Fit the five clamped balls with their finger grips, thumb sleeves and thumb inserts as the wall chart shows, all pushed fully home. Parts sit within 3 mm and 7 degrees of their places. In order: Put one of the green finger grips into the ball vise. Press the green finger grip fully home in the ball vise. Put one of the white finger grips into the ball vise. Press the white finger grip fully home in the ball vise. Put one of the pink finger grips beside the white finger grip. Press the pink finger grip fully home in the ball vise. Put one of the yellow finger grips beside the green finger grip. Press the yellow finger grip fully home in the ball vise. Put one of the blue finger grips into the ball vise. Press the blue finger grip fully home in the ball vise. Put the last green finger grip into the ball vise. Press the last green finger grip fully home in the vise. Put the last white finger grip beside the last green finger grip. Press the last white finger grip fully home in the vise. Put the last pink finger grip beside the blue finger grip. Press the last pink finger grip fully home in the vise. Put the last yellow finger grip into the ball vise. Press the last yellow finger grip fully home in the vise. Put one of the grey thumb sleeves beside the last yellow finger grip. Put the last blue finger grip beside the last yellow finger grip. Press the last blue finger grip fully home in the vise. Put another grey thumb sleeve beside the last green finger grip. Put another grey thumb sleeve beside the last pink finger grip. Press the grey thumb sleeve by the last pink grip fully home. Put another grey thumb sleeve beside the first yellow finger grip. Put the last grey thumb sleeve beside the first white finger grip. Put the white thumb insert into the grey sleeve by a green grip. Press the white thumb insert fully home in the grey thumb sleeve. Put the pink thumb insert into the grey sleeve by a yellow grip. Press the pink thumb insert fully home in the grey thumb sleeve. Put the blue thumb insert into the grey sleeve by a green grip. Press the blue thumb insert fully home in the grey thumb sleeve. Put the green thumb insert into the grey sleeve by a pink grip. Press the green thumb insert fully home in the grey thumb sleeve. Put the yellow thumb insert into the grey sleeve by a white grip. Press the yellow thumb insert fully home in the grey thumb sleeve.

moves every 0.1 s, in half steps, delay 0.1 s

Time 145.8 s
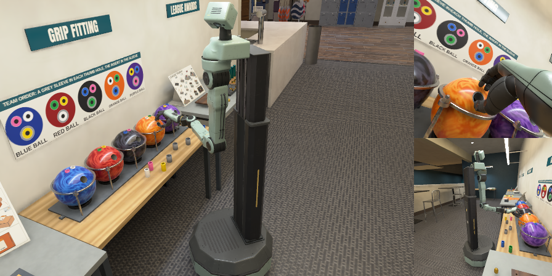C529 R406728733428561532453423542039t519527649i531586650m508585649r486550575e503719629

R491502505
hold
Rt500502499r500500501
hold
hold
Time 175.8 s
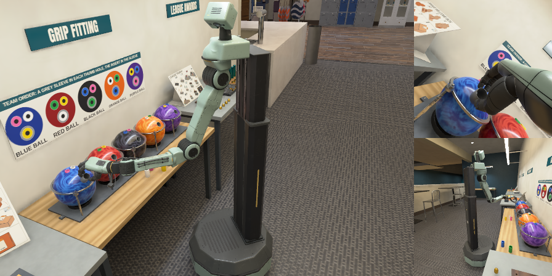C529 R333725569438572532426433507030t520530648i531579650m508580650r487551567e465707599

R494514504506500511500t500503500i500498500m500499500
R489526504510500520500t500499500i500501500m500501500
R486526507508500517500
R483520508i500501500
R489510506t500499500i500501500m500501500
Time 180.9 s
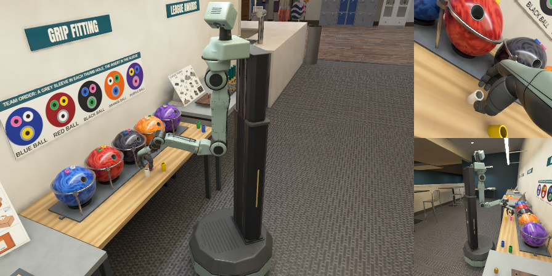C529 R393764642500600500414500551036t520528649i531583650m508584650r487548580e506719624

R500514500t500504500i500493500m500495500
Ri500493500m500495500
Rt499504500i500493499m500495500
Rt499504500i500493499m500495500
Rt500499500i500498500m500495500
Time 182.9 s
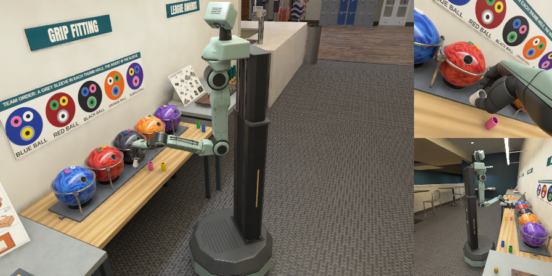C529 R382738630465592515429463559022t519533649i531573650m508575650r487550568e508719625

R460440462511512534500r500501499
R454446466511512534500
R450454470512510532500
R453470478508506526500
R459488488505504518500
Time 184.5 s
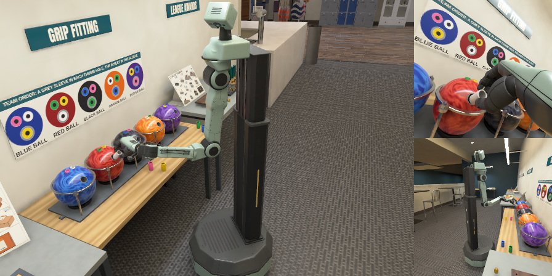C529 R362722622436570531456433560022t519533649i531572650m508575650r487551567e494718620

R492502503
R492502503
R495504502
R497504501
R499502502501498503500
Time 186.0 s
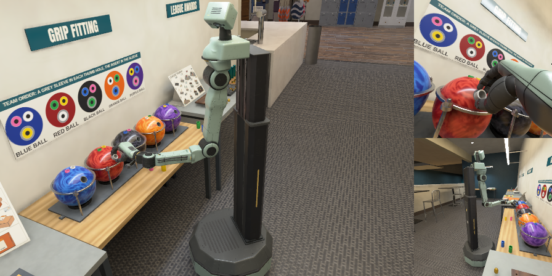C529 R355730625428561534464425556025t518531649i531574650m508577650r487551567e491718620

Rt500496500i499505500m500504500
Ri499509499m500506499r500498505
R506494496t501499499m500504499r500497507
R511486494t501502500i500503500r500497508
R507484503r500499507
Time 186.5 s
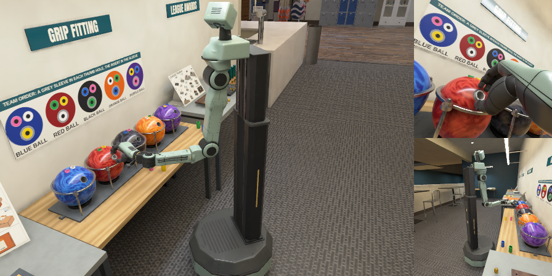C529 R356729624428561534463426556035t519528649i530583650m508582650r487549573e491718620

R499486511r500500505
R493496510m501499500
R490504507
R495506502r500500501
Rt501501500
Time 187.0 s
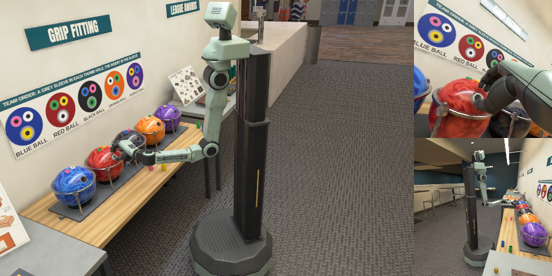C529 R355728626428561534463426556032t519530649i530582650m508581649r487548579e492718620

R497502503
hold
R501502503t501499499i501501500m500502500
R515502505497504497500t501495499i501504500m500505500
R532504508493506490500t500492499i500506500m500507500
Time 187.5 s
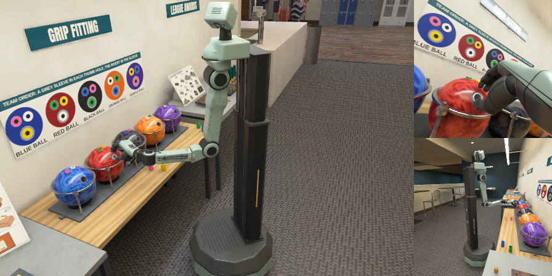C529 R357728627429562534463427557035t520529648i531583650m509583649r487548580e493718620

R544516518488508483500t499494500
R550528530483512479500
R550534534481514478500t500500501
R550538534482514476500
R551538537483514475500t500501500
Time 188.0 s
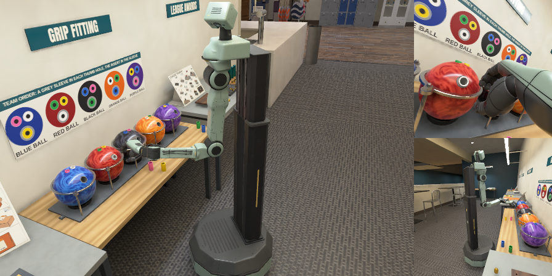C529 R369735633444577530458442570046t519523649i530588650m509588650r487548580e498719622

R550538539480516476500
R549536538480516476500
R549538538481514474500
R548538540481514474500
R547536541482514476500
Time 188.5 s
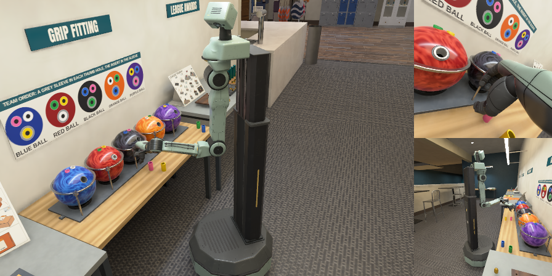C529 R384747644468593520458467584045t520524649i530588650m509589650r487548580e503719624

R542532543482514476500
R534530546481514474500
R524524548483514475500
R515520549485512475500
R505518542489508482500
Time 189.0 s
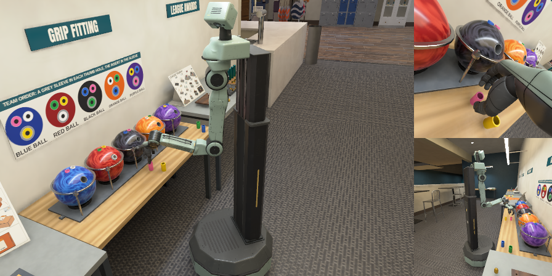C529 R395756656492600505464492593045t520524649i530588650m509589650r487548580e500719624

R502518529492506488500
R500514513
R499506502
R500502500
R500502500500500500500
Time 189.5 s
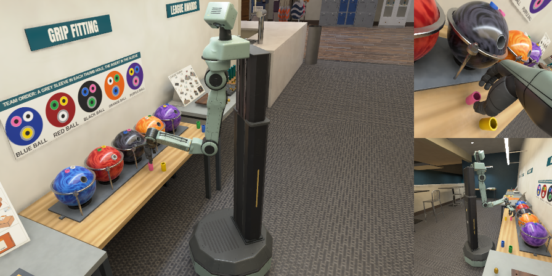C529 R396760661500600500467500595045t520524649i530588650m509589650r487548580e494718625

R500500500
hold
hold
hold
R498514499t500503500i500496500m500497500
R496526498t500505500i500494500m500495500
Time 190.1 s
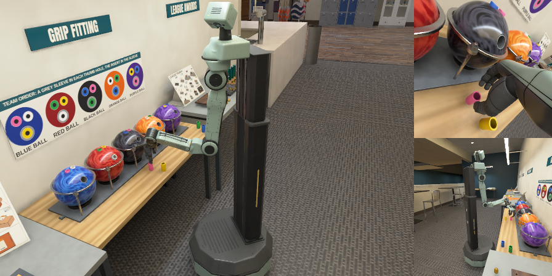C529 R396760661500600500468500595045t520524649i530588650m509588650r487548580e494718625

R498526499
R500522500t500504500i500494500m500495500
R501514498t500503500i500494500m500496500
Rt500503500i500494500m500495500
R500500500t500504500i500494500m500495500
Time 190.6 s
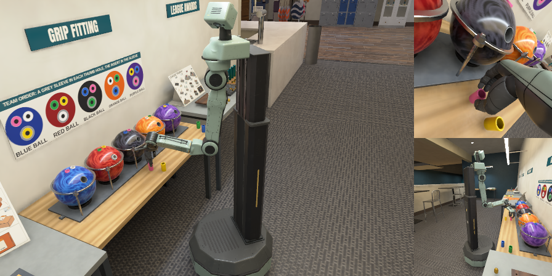C529 R396766660500600500468500595030t520530649i530578650m509581650r487548580e494719625

Rt500504500i500494500m500495500
Rt500499500i500498499m500495500
Rt500499500m500499500
Rt500506499i500496499r500500499
Rt501512498i500494499m499498499r500500497
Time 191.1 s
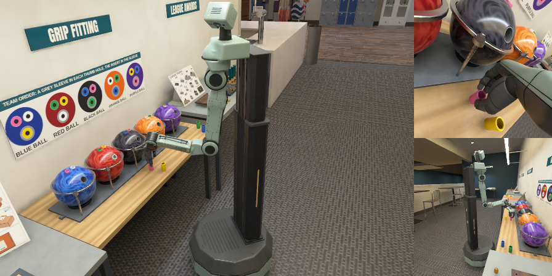C529 R396766661500600500468500595026t519530649i531574650m509576650r487548580e494719625

Rt501510498i500495499m499498499r500500496
Ri499495499m500497499
R501498503t501509498i498494499r500500497
R508480512501500503500i498494498m500497499r500500497
R514458526502500505500t502509498i499493498r500500497
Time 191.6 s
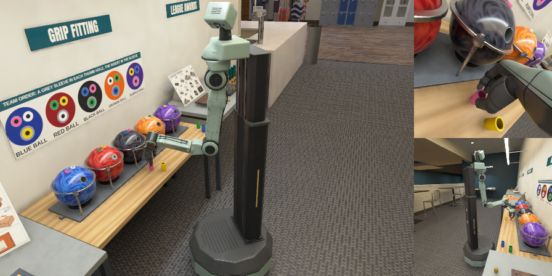C529 R396765661500600500467500595022t519533649i531574651m508576650r487548575e494719625

R527452552505500509500r500501497
R538456575508500512500r500501497
R543460584507500514500t502510498i498493498m500496499r500501497
R545464585509500515500t502511497m500496498r500501497
R546466587510500516500t502512497i498492497m500495498
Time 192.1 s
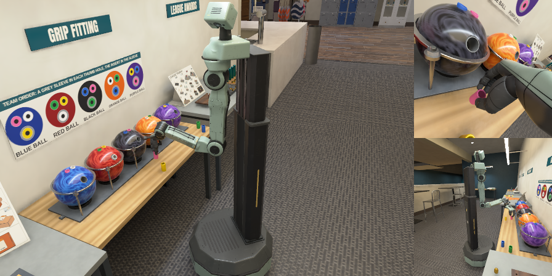C529 R404753679489599505468492594022t519533649i531574650m508576650r487550570e503719625

R545466589510500516500r500501498
R543464588509502515500r500502499
R544464586509502515500
R544466586510500516500
R543466588510500516500
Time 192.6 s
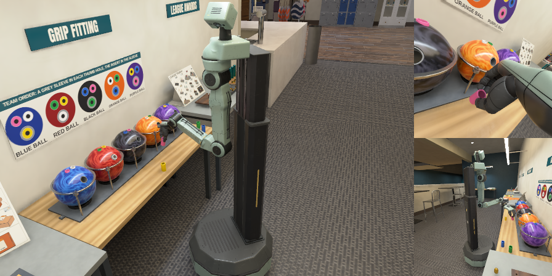C529 R417742707473595513470479593022t519534648i531574650m508575649r487552568e510719620

R543466588509502515500
R542466590509502515500
R542466590510502516500
R542466590510502516500
R541468587509500515500
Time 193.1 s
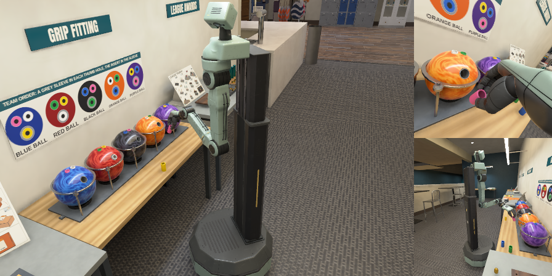C529 R428733729460590519474469591022t519534648i531574650m508575649r487552568e506719622

R539468588508500517500
R537472592508502517500
R536474594509502515500
R533476595509502515500
R529478595509502515500
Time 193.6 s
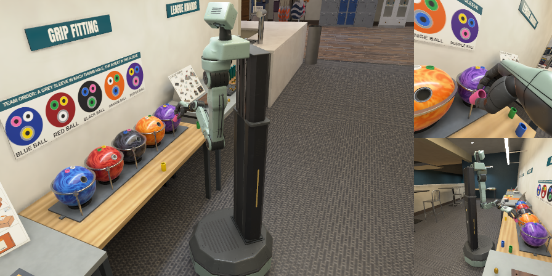C529 R438724755447581525479459589022t519534648i531574650m508575649r487552568e502718636

R524482595509502515500
R519488592509502515500
R509496575507502510500
R501502551504502506500
R495504524
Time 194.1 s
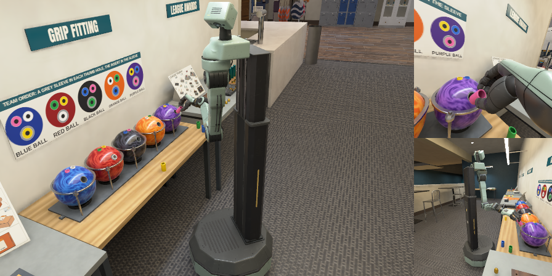C529 R442720780437572530485451586022t519534648i531574650m508575649r487552568e500715654

R493504506502500501500
hold
hold
hold
R498502499
R496504500501500503500
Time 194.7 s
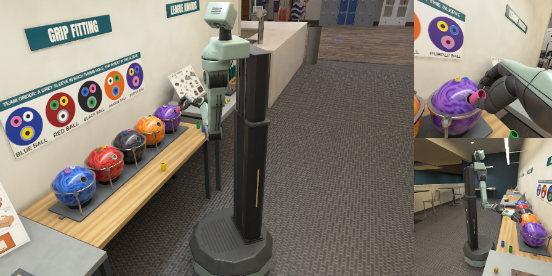C529 R441721782437571531486450585022t519534648i531574650m508575649r487552568e500714657

R492506503
R492506503501500503500
R492504503500500504500
R492504503
R491502505
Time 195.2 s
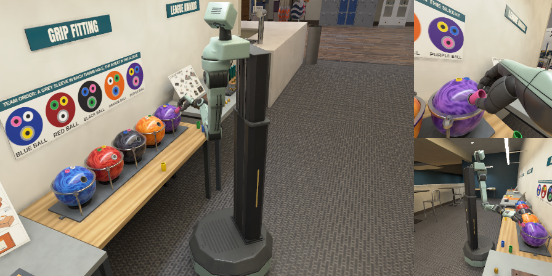C529 R439723782435569531487449585022t519534648i531574650m508575649r487552568e499714657

R491502505
R495504502
R497504501
hold
hold
